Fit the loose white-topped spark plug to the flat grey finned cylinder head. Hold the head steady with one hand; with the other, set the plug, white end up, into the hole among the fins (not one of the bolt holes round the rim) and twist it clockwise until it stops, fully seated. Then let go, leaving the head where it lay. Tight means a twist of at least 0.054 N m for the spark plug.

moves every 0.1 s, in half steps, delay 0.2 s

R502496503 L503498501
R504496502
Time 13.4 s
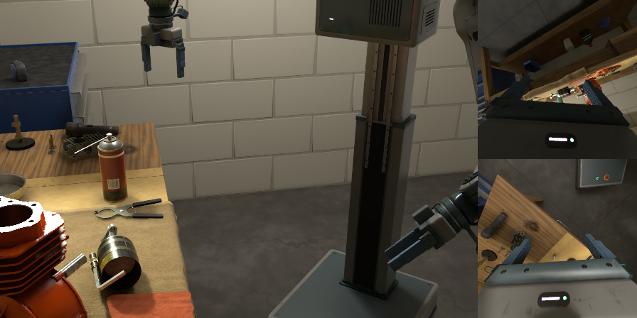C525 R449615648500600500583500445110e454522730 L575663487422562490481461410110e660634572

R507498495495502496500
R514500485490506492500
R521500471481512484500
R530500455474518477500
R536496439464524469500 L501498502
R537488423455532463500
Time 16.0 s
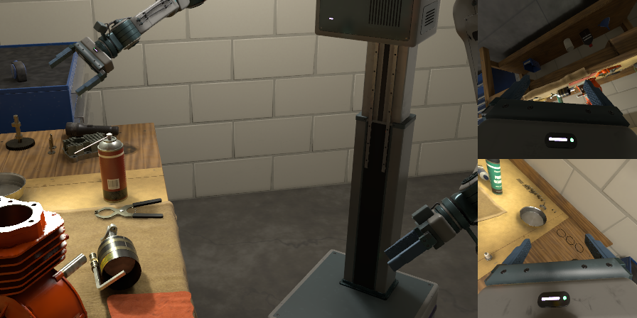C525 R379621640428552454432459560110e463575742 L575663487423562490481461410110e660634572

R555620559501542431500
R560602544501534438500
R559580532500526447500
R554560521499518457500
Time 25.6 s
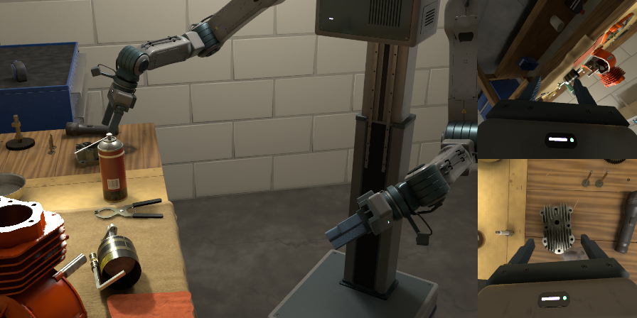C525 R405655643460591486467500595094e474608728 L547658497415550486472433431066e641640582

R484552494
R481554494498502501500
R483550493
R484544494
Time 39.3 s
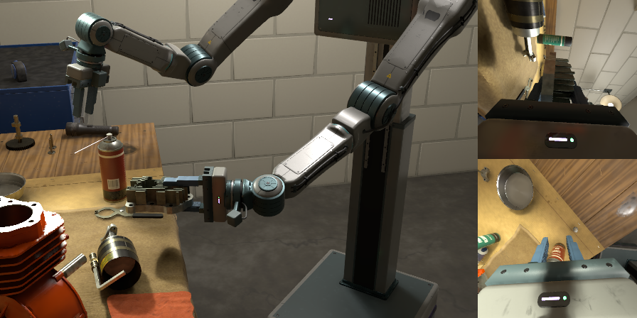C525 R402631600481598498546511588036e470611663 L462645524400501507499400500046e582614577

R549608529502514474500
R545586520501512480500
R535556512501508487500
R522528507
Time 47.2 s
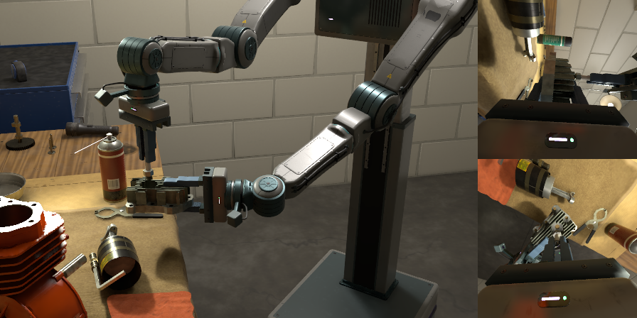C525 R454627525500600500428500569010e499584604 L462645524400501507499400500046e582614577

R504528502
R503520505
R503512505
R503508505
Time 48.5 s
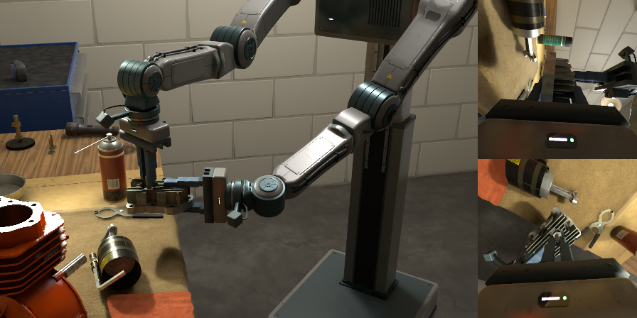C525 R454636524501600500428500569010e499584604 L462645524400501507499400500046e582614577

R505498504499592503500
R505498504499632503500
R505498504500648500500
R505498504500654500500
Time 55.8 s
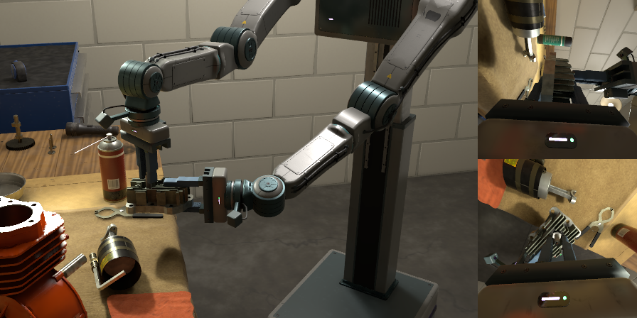C525 R454637525500600501427500568018e499584604 L462645524400501507499400500046e582614577

hold
hold
R503494505
hold
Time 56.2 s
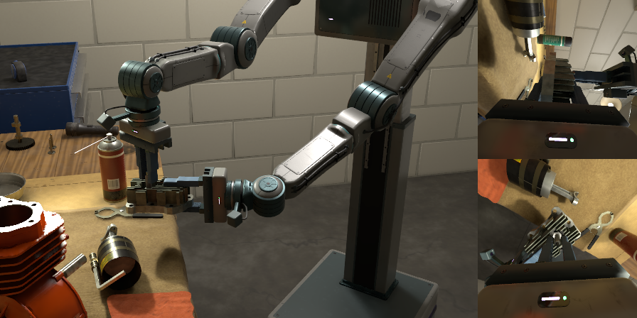C525 R454637524500600501425500566010e499584604 L462645524400501507499400500046e582614577

R503494505498508501500
R503494505498548501500
R503496505498592501500
R502496503500628500500
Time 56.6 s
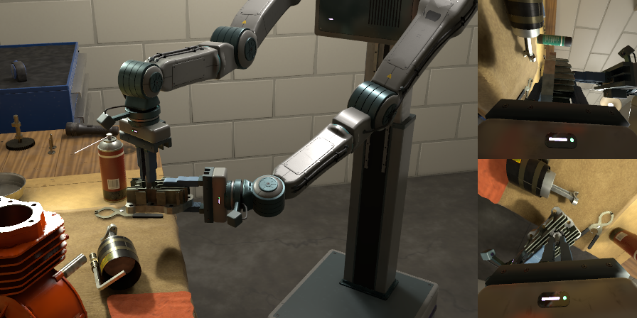C525 R454637525500600500429500570010e499585604 L462645524400501507499400500046e582614577

R503496505500646500500
R503496505501652502500
R503494505501656502500
R503496505501656502500
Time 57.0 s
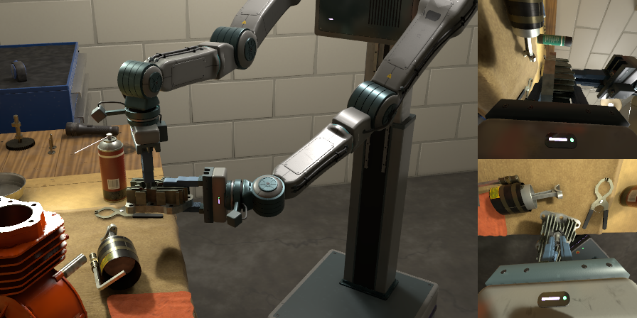C525 R454637525501600500493500600010e499585604 L462645524400501507499400500046e582613577

R503494505501656502500
R503496505501656502500
R503496505500656500500
R503496505500656500500
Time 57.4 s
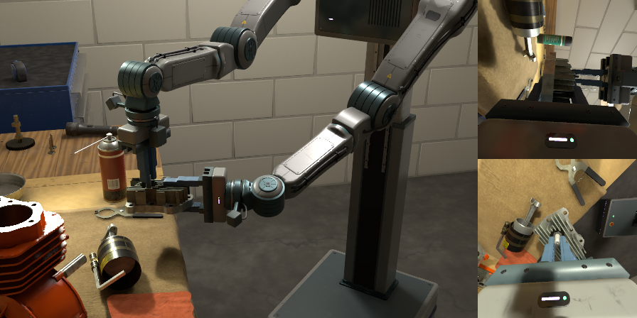C525 R454637524500600500569500572010e499584604 L462645524400501507499400500046e582613577

R503496505500656500500
R503496505501656502500
R503496505501656502500
R503496505501656502500
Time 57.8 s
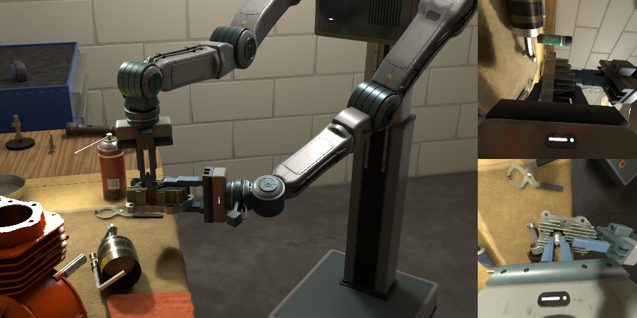C525 R453637524501600500600499497010e499584604 L462645524400501507499400500046e582613577

R506496505501656502500
R506496505501656502500
R506496505499656503500
R503496505499656503500
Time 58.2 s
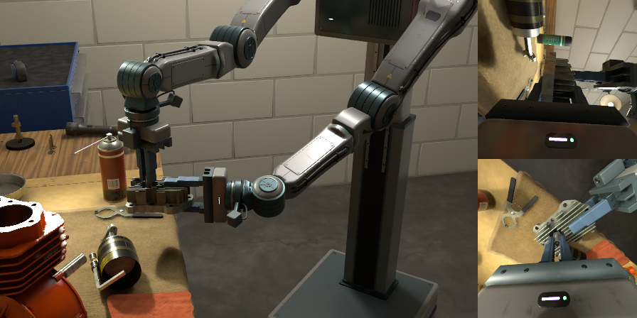C525 R453637524501600500564500424010e499584604 L462645524400501507499400500046e582614577

R503496505501656502500
R503496505500656500500
R503494505500656500500
R505496504500656500500
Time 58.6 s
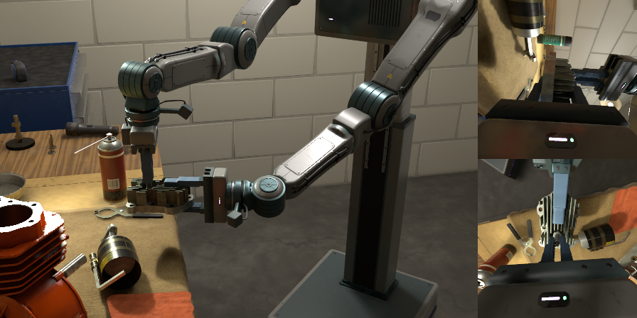C525 R453637524500600500476500403010e499584604 L462645524400501507499400500046e582614577

R505496504501656502500
R505496504501656502500
R505496504499656503500
R505496504499656503500
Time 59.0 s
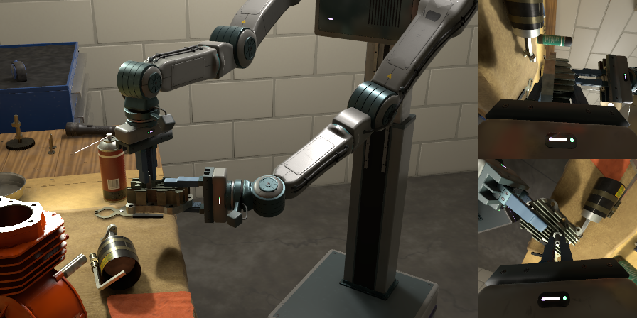C525 R453637524501600501417501444010e499584604 L462645524400501507499400500046e582614577

R503496505499648503500
R503496505498610501500
hold
hold
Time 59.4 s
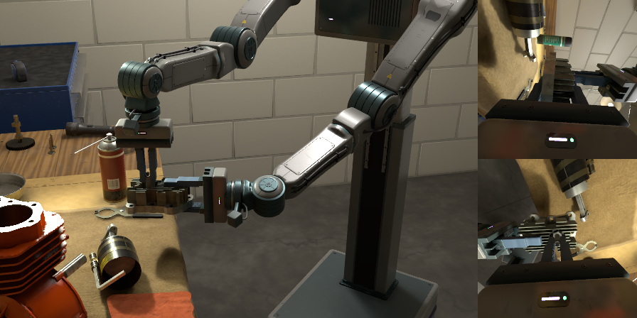C525 R454637525500600501402500519010e499584604 L462645524400501507499400500046e582614577

hold
hold
hold
R505494504500500500510
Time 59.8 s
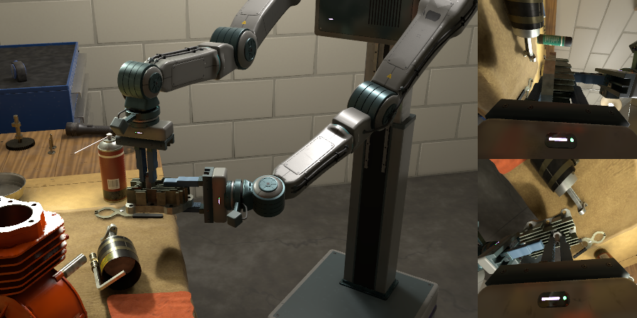C525 R453637525500600500405500530010e499585604 L462645524400501507499400500046e582614577

R505494504500500500508
hold
hold
hold
hold
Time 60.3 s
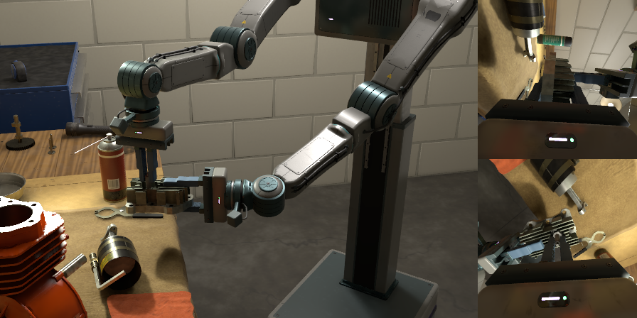C525 R453637525501600500405501530012e499584604 L462645524400501507499400500046e582614577

R503496505498492501500
R503496505498454501500
R503496505500408500500
R503494505500372500500
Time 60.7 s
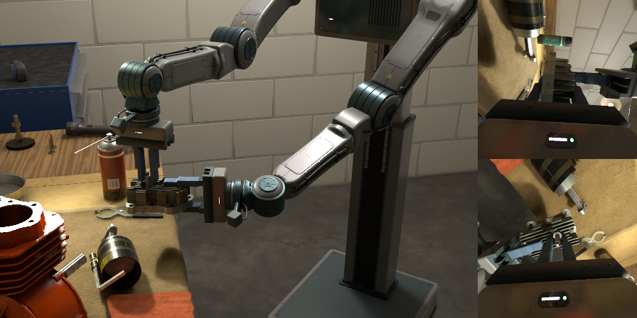C525 R454637525500600500404500528018e499585604 L462645524400501507499400500046e582614577

R505494504500354500500
R505494504500348500500
R505496504500346500500
R503494505500344500500
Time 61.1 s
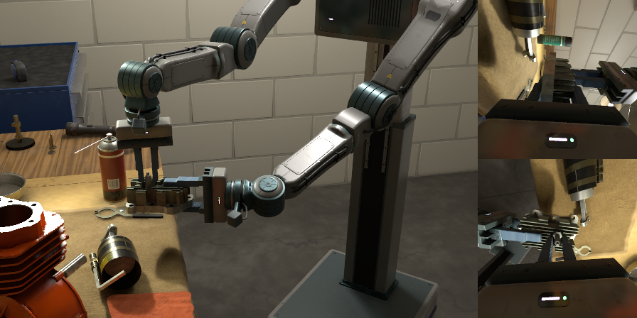C525 R453637525500600500407501464018e499584604 L462645524400501507499400500046e582614577

R503494505500344500500
R503494505500344500500
R503496505500344500500
R505496504499344498500
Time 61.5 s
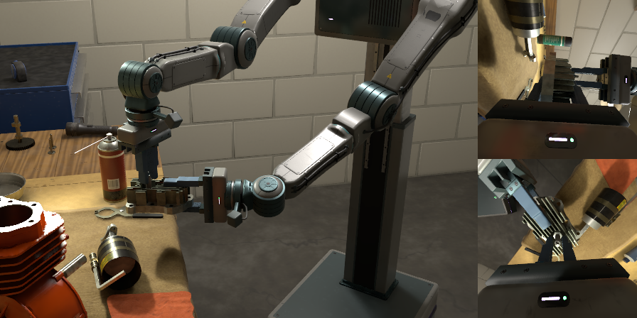C525 R453637525500600501464501407018e499584604 L462645524400501507499400500046e582614577

R505496504499344498500
R505494504499344498500
R503494505500344500500
R503494505498344501500
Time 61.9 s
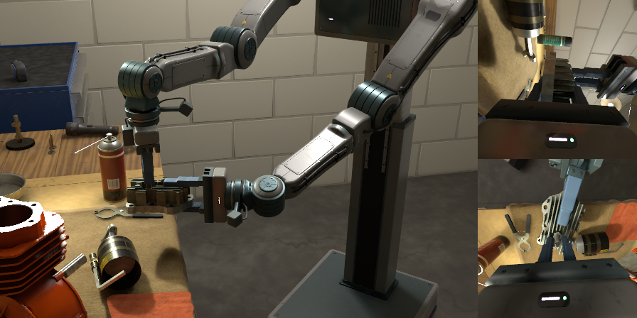C525 R454637524500600500545500411018e499584604 L462645524400501507499400500046e582614577

R503494505498344501500
R505496504500344500500
R505496504500344500500
R505494504500344500500
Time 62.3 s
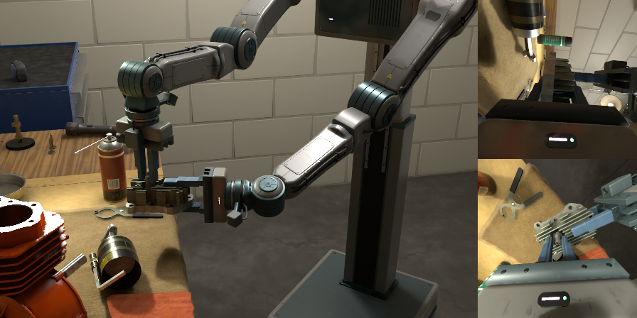C525 R453637525500600500599500484018e499585604 L462645524400501507499400500046e582614577

R505494504500344500500
R503494505500344500500
R503494505500344500500
R503496505500346500500
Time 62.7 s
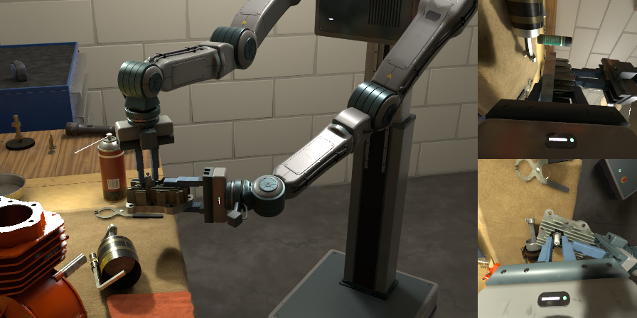C525 R454637524500600500584500554018e499584604 L462645524400501507499400500046e582614577

R503496505500346500500
R505496504500344500500
R505494504499344498500
R505494504499344498500
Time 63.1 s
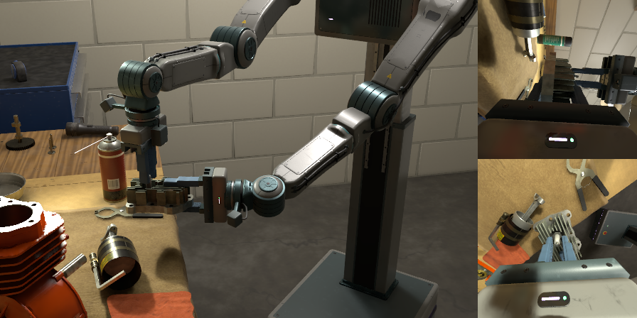C525 R453637525500600501517499599018e499584604 L462645524400501507499400500046e582614577

R503494505499352498500
R503496505498390501500
R503496505498436501500
hold
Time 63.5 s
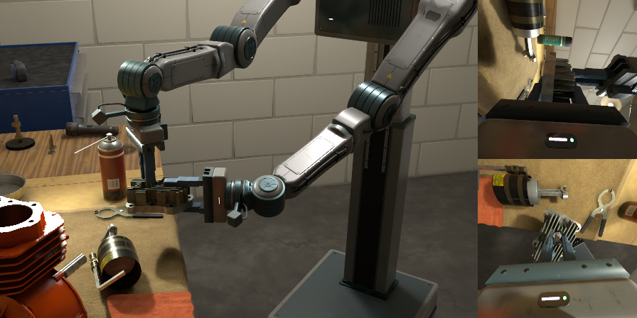C525 R453637524500600501434500575018e499584604 L462645524400501507499400500046e582614577

R505494504500492500482
hold
hold
hold
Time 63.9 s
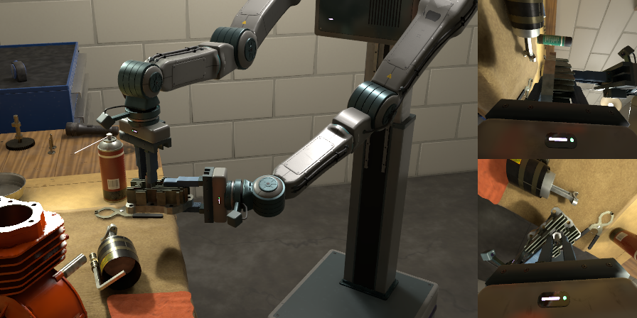C525 R453637525500600500426500567018e499584604 L462645524400501507499400500046e582614577

R503496505500508500500
R503496505500546500500
R503496505500592500500
R503496505498628501500
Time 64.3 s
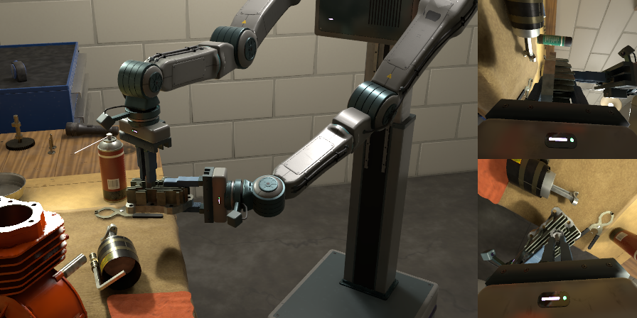C525 R454637524500600500427500568010e499584604 L462645524400501507499400500046e582614577

R503496505499646503500
R503496505501652502500
R503494505501654502500
R505494504500656500500
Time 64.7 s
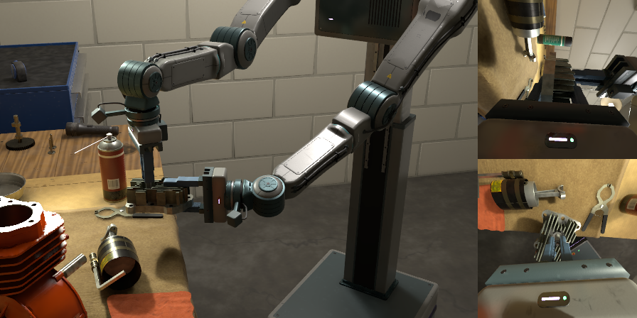C525 R453637524500600500493500600010e499585604 L462645524400501507499400500046e582613577

R503496505501656502500
R503496505500656500500
R503496505501656502500
R503496505501656502500
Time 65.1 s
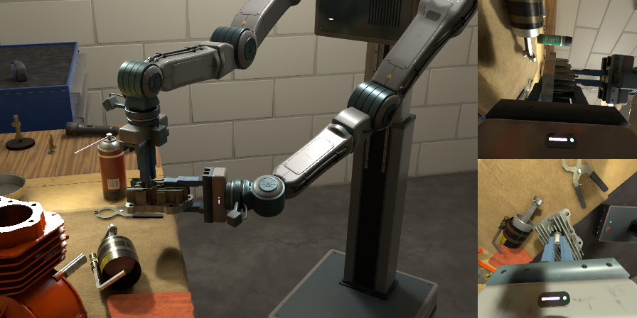C525 R453637524500600500562500579010e499584604 L462645524400501507499400500046e582613577

R503496505501656502500
R505496504498656501500
R505496504498656501500
R505496507498656501500
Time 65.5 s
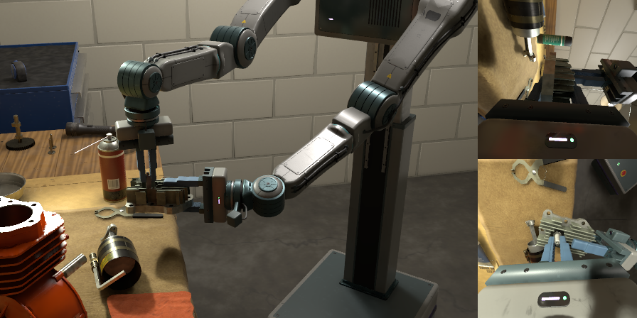C525 R453637524500600500600500496010e499584604 L462645524400501507499400500046e582613577

R503496505500656500500
R503496505501656502500
R503496505501656502500
R505496504501656502500
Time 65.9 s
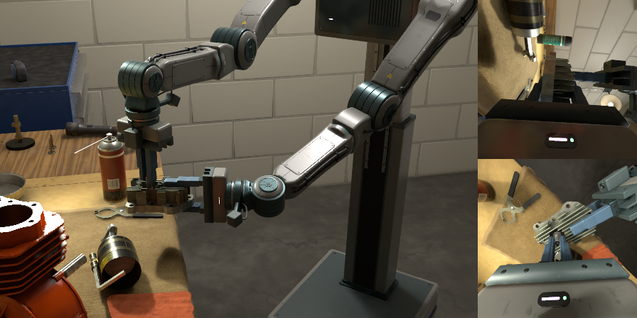C525 R453637524500600500572500431010e499584604 L462645524400501507499400500046e582614577

R505496504500656500500
R506496505500656500500
R505496507500656500500
R505496507500656500500
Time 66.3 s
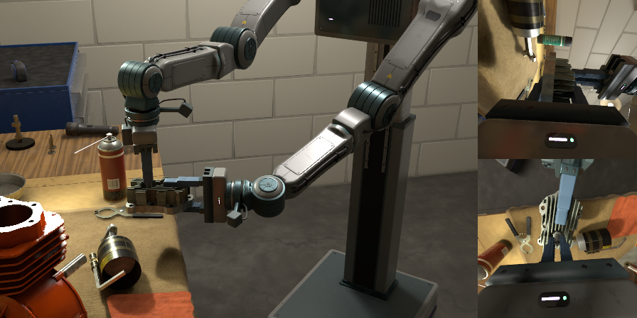C525 R453637524500600500496500400010e499584604 L462645524400501507499400500046e582614577

R503496505500656500500
R505496504501656502500
R505496504501656502500
R505496504501656502500
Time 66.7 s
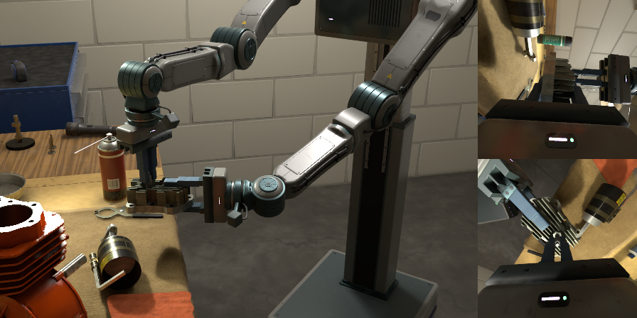C525 R453637525501600500423500436010e499584604 L462645524400501507499400500046e582614577

R505496504500648500500
R503496505498610501500
hold
R503496505
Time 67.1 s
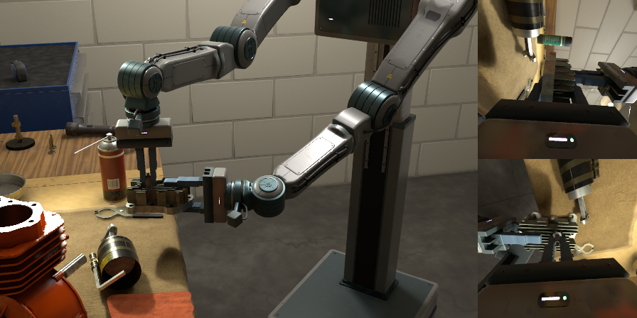C525 R454637524501600501401501512010e499584604 L462645524400501507499400500046e582614577

hold
hold
hold
R505496504501500502510
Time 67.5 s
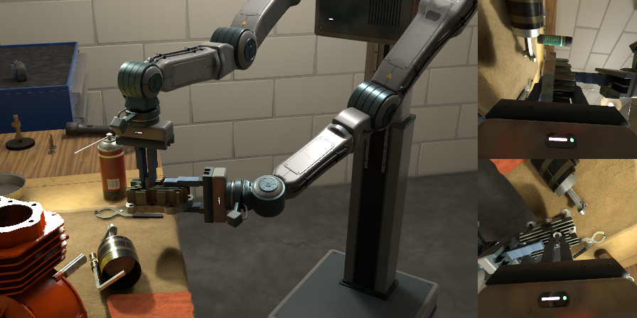C525 R453637525500600500405500530010e499585604 L462645524400501507499400500046e582614577

R503496505501500502508
hold
hold
hold
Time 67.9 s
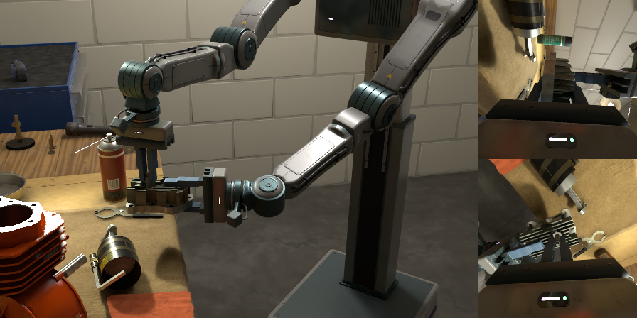C525 R454637524500600500405500530010e499584604 L462645524400501507499400500046e582614577

hold
R505494504500492500500
R505494504500454500500
R505494504500408500500
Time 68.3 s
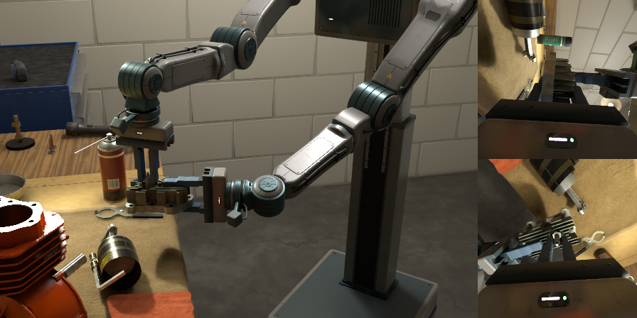C525 R453637525500600501405500530018e499584604 L462645524400501507499400500046e582614577

R505494504500372500500
R505494504499354498500
R505496504499348498500
R503496505499346498500
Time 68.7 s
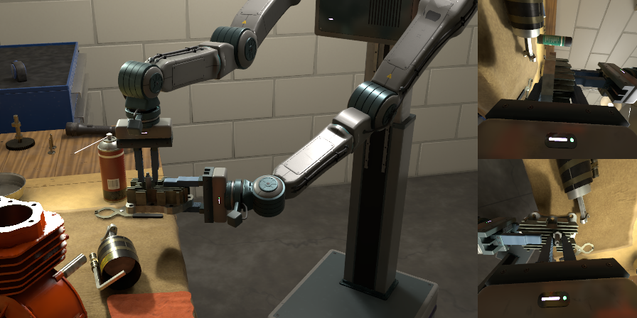C525 R454637524500600501403500474018e499584604 L462645524400501507499400500046e582614577

R503496505500344500500
R503496505500344500500
R503494505500344500500
R505494504500344500500
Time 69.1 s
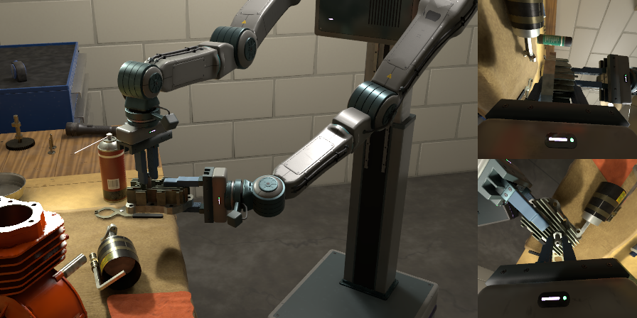C525 R453637525500600501454501411018e499584604 L462645524400501507499400500046e582614577

R505494504500344500500
R505496504500344500500
R503496505499344498500
R503496505499344498500
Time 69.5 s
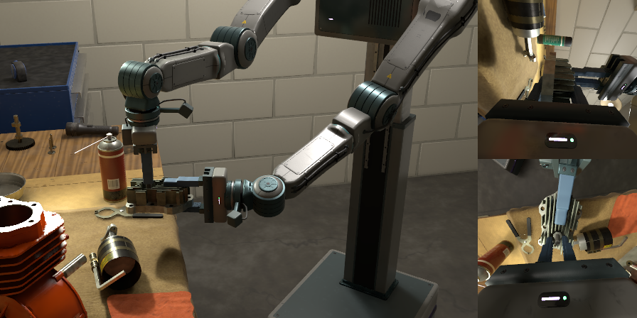C525 R454637524500600501535501406018e499584604 L462645524400501507499400500046e582614577

R503494505500344500500
R503494505500344500500
R505494504500344500500
R505496504500344500500
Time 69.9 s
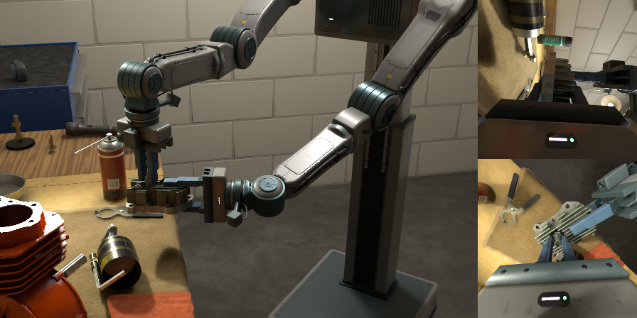C525 R453637524500600500593500463018e499584604 L462645524400501507499400500046e582614577

R505496504500344500500
R506496505500344500500
R505496507500344500500
R503496505500344500500
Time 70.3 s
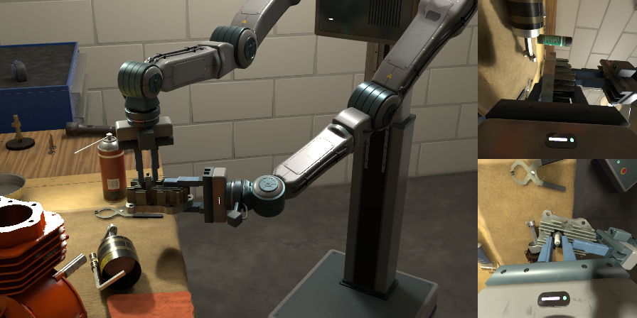C525 R453637524500600501589500545018e499584604 L462645524400501507499400500046e582614577

R503494505499344498500
R503494505499344498500
R505494504499344498500
R505496504498344501500
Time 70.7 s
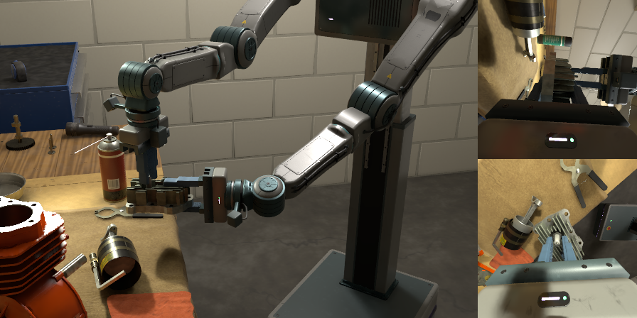C525 R453637525500600501527499596018e499584604 L462645524400501507499400500046e582614577

R505496504498344501500
R505496504498352501500
R503494505500392500500
R503494505500436500500
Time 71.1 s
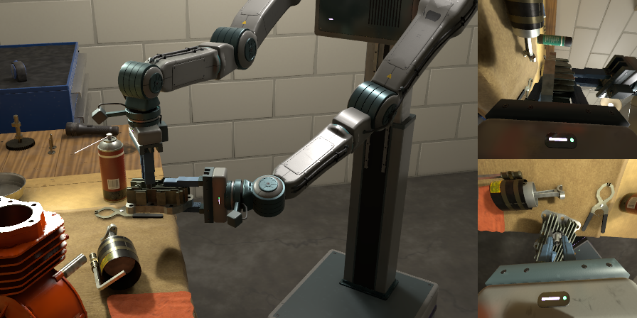C525 R454637525500600500447500585018e499585604 L462645524400501507499400500046e582614577

hold
R503496505500490500482
R505496504500498500500
hold
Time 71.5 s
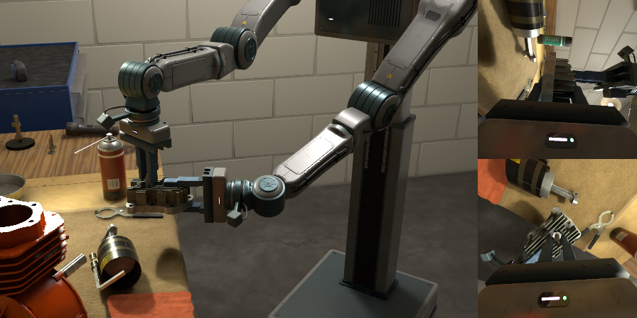C525 R453637525500600500425500567018e499585604 L462645524400501507499400500046e582614577

hold
R503494505498508501500
R503494505498546501500
R503494505500592500500
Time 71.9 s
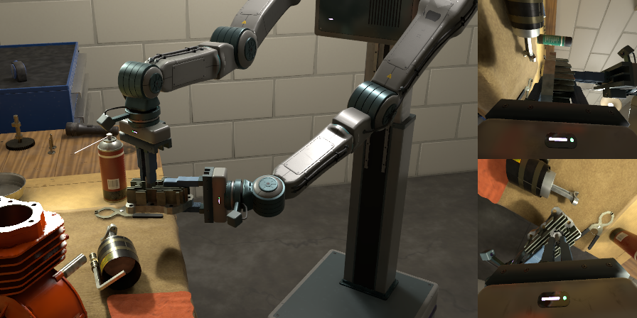C525 R454637525500600500426500567010e499584604 L462645524400501507499400500046e582614577

R503496505500628500500
R502496503500646500500
R502496503501652502500
R503494505501656502500
